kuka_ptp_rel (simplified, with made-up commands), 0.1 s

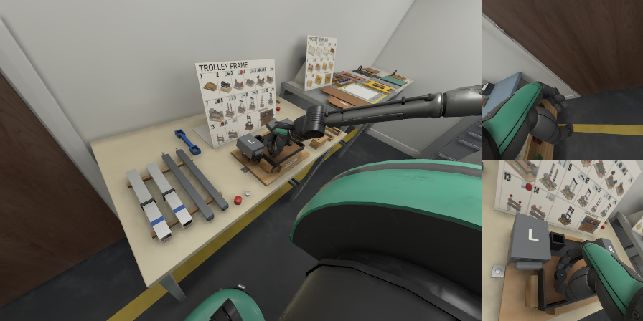R joints 43 126 -57 130 58 -34 75, 389 -492 825, 0 1 -100, 85 -52 -1, 18, tips 15 32 123, 24 65 125, 7 66 125, -10 42 57, -22 41 51. L joints -34 61 71 127 65 -86 33, 391 498 929, 0 0 -100, -90 -44 0, 31, tips 15 -24 125, 24 -70 125, 6 -70 125, -10 -40 66, -21 -39 60. Torso joints 157. Base. Head -42 34. Camera 169 -59 1200, 46 -55 -69, -65 -74 16

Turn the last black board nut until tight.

R: PTP_REL {A1 -0.97, A2 -4.94, A3 3.92, A4 -0.41, A5 0.13, A6 -12.99, A7 9.78}
R: GRIP(3.2)
R: SET_thumb({thumb_x 0.6, thumb_y 2.6, thumb_z 0.0})
R: SET_index({index_x -0.5, index_y -1.5, index_z 0.1})
R: SET_middle({middle_x -0.8, middle_y -1.0, middle_z 0.0})
R: SET_ring({ring_x 0.1, ring_y 1.0, ring_z -1.2})
L: PTP_REL {A1 -0.01, A2 0.03, A3 -0.04, A4 -0.06, A5 -0.01, A6 0.04, A7 0.00}
L: GRIP(30.8)
